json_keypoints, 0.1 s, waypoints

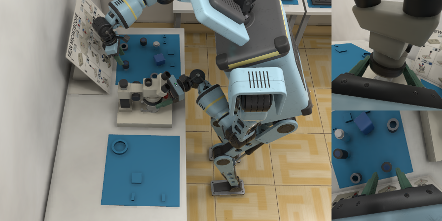R 581 -189 84, -31 0 -95, 1 100 0, 49. L 423 52 110, 89 44 -6, 44 -90 2, 87. Base. Camera 371 1084 1585, 0 -55 -84, -100 -1 1
{"right": {"points": [617.5, -189.3, 198.1, 580.5, -223.3, 83.7, 581.0, -154.3, 83.9]}, "left": {"points": [315.6, -1.6, 117.7, 446.7, 3.5, 111.3, 399.1, 99.5, 109.5]}, "base": [0.0, 0.0, 0.000]}

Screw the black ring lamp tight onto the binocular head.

{"right": {"points": [617.4, -189.5, 198.2, 580.2, -223.2, 83.9, 581.2, -154.1, 84.1]}, "left": {"points": [316.7, -1.9, 117.4, 451.1, -1.9, 110.4, 395.5, 106.9, 108.6]}, "base": [0.3, -0.6, 0.000]}
